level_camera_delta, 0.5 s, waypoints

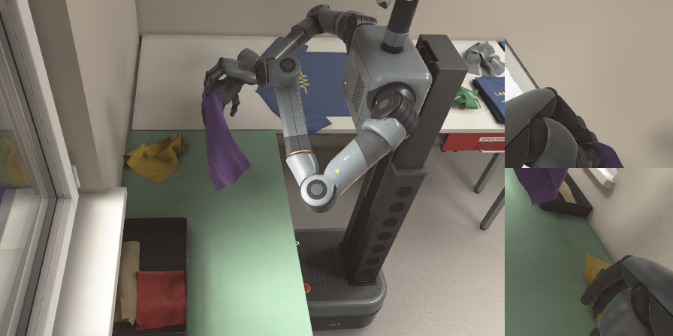R -4 1197 1423, 0 100 -1, -76 -1 -65, 40, tips 17 18 123, 26 75 125, 6 75 125, -15 75 121. L -54 851 1143, -71 70 -6, 70 71 6, 0, tips 16 -41 123, 24 -50 125, 6 -48 124, -13 -48 121. Base. Camera 2133, 6 72 70, 100 -8 0

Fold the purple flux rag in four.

R499501500500500500499t500499500i500500500m500501500r500500500 L498501500500500500500t505471485i498519491m500507496r500500500 B500500500
